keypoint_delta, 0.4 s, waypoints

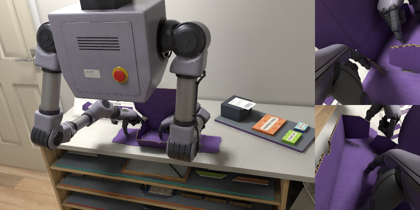R -11 812 1191, 0 100 2, -78 -1 63, 52, tips 15 0 124, 25 91 125, 5 44 75, -11 40 66, -27 37 59. L -178 798 1271, 17 98 13, -83 21 -53, 50, tips 15 -2 124, 24 -89 126, 5 -44 74, -11 -40 66, -27 -37 60. Base. Camera 829, -4 47 88, 100 9 0

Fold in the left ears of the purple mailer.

R502518494487501513510500492t499519500i499490501m500500500r500500500l500501499 L554507487462489560489497522t500500500i500499500m500500500r500500500l500500500 B500500500
